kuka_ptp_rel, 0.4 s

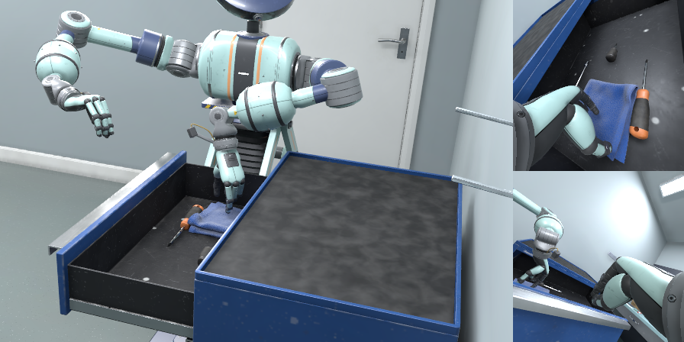R joints 126 61 -142 98 -151 -39 -114, 575 -217 227, 30 64 -71, 31 64 70, 0, tips 15 41 124, 22 51 126, 4 50 125, -12 51 122. L joints 103 24 -111 109 77 -86 130, 498 76 55, -17 -17 -97, -69 -68 24, 39, tips 15 -10 124, 16 -84 125, 6 -43 74, -10 -40 66. Torso joints 323. Camera 1979 574 779, -89 -25 -38, -29 96 6

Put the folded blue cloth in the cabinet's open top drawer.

R: PTP_REL {A1 0.12, A2 -0.02, A3 -0.06, A4 -0.12, A5 -0.04, A6 -0.13, A7 0.17}
L: PTP_REL {A1 5.63, A2 -1.14, A3 0.27, A4 2.53, A5 1.13, A6 -4.22, A7 0.88}
L: GRIP(38.9)
SET_torso({t1 -1.2})
